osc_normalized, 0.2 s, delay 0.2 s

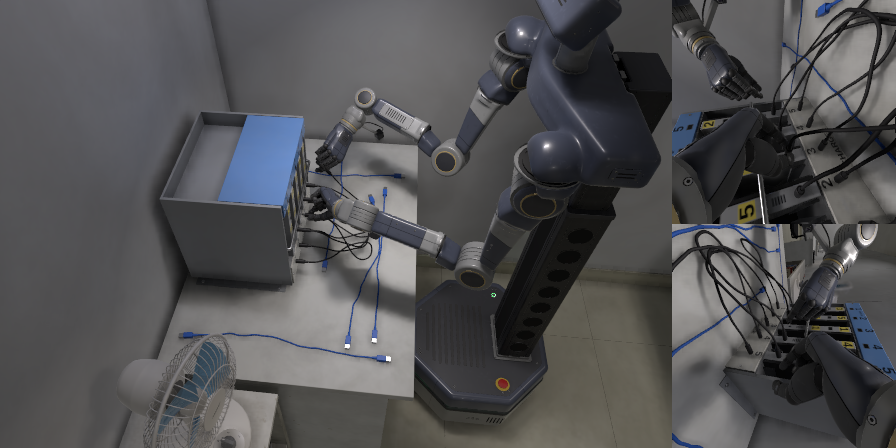R 585 -179 145, 72 8 -69, -6 100 6, 9, tips 15 30 124, 15 64 125, 6 44 74, -10 41 66, -21 39 59. L 583 -1 122, 77 -1 -63, 0 100 -2, 0, tips 15 -36 124, 16 -58 126, 7 -45 65, -10 -42 58, -22 -41 52. Base. Camera 391 948 1234, 8 -63 -77, -99 -11 -2

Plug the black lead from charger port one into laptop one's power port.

[0.000, 0.000, 0.000, 0.000, 0.000, 0.000, 0.81, 0.000, 0.000, 0.000, 0.000, 0.000, 0.000, 0.000, 0.000, 0.000, 0.000, 0.000, 0.000, 0.000, 0.000, 0.000, 0.019, 0.000, 0.000, 0.000, 0.000, 0.000, 1.00, 0.000, 0.000, 0.000, 0.000, 0.000, 0.000, 0.000, 0.000, 0.000, 0.000, 0.000, 0.000, 0.000, 0.000, 0.000, 0.000, 0.000, 0.000]
